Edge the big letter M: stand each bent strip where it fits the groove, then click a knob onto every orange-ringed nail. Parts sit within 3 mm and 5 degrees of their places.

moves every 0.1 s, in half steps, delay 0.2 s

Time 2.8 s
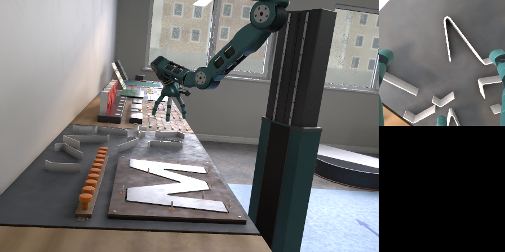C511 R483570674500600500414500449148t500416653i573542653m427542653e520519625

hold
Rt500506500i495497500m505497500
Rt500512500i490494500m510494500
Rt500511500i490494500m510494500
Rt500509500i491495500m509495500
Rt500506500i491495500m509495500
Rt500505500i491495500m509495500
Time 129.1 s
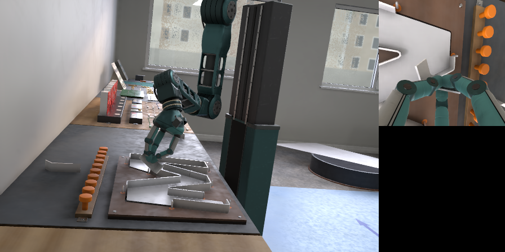C511 R484576510469590471408479534000t500495651i506503651m491505652e521542584

R616524476522514447500
R611522484528514448500
R603516489530512452500
R582516492526508463500
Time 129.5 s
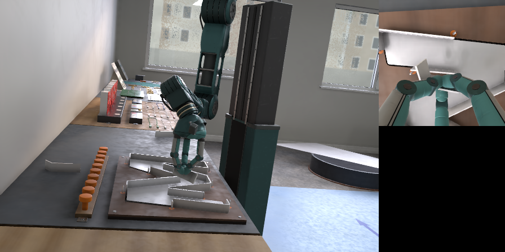C511 R509580502502598483411509544000t500495651i506503651m491505652e518542578

R556520495519506473500
R530520498510504485500
R512518499503502494500
R502512500
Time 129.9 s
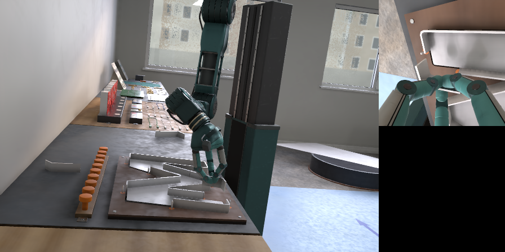C511 R528584501528596501419523553000t500495651i506503651m491505652e517541573

hold
R498500500500500500500
R500500500
hold
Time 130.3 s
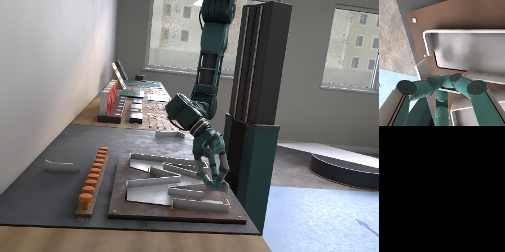C511 R529586501531595502420525554000t500495651i506503651m491505652e517541572

R498504500
R498508500
R498514500502500500500
R500520500
R498526498
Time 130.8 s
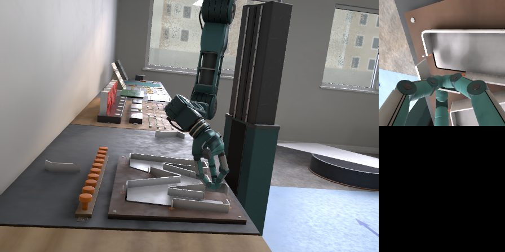C511 R529588501531595502420525554000t500495651i506503651m491505652e517541572

R498526498
R498520498
R498512498
R498506496
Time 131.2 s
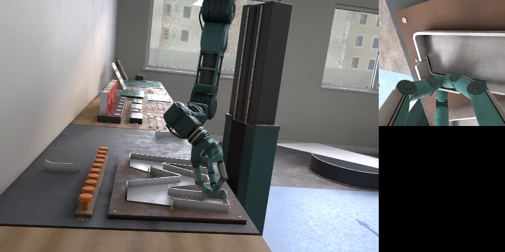C511 R529593501531595503420524554000t500495651i506503651m491505652e517541572

R497502494
R498502496
R498502498
R498504498
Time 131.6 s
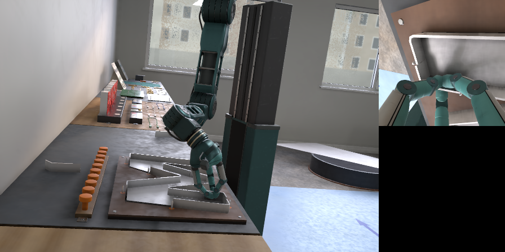C511 R528594500531595503420524554000t500495651i506503651m491505652e517541571

R500506498
R500506500
R500506500
hold
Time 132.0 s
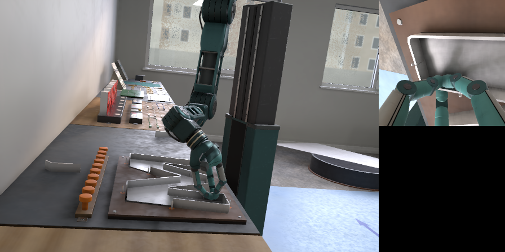C511 R528595500531595503420525555000t500495651i506503651m491505652e516540571

hold
hold
Rt500518488i478487482m524486482
Rt500499500i499500500m501500500
Ri501500500m499500500
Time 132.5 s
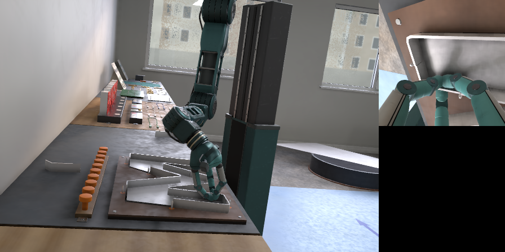C511 R528595500531595503420525554000t500495651i506503651m491505652e517541571

Rt500499500i501501500m499500500
R500502502t500499499i501501499m500500499
Rt500498499i502501499m499500499
Rt500492500i505503500m495503499
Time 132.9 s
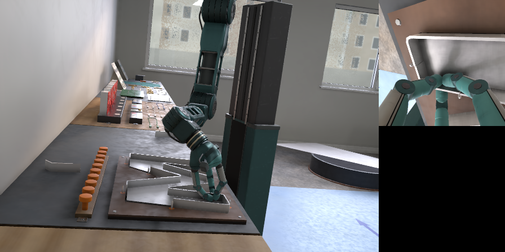C511 R528596500531595503420525554003t500492652i508505652m488507653e517541571

Rt500491501i506504501m495503499
Rm496502500
Rt500498500m500500501
Ri504502501m501499500
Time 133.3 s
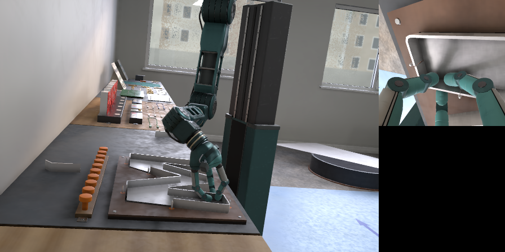C511 R528596500531595503420525554014t500484652i512507651m485509652e517541571

hold
Ri504502502
Ri504502502
hold
R500496500i504503502
R500488500
R500480500t500500501
R500474498i499500500
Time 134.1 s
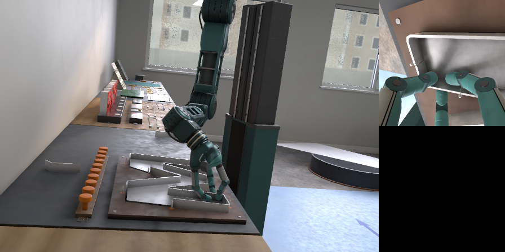C511 R528595500531595503420524554017t500483652i515508652m485509652e517541571

R500476500i498499499
hold
hold
hold
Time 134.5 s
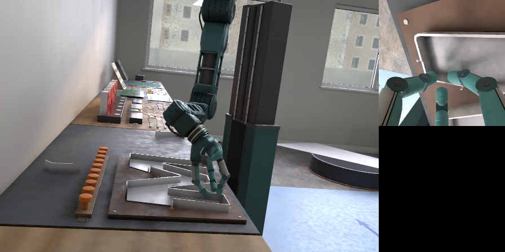C511 R528590500531595503420524554018t500483653i516509653m485509652e517541571

R488490503500502502500t500494499i504502500m495503500
R473480509498504502500t500490499i508504500m492505500
R448474518499510504500t500491500
R425474525501514506500
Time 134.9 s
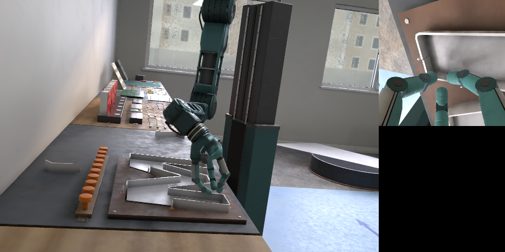C511 R527589501530595503420524555019t500482653i516509652m485509652e517541571

R401484534501518508500
R388494538501520508500
R382500541501522508500
R378500539501522510500
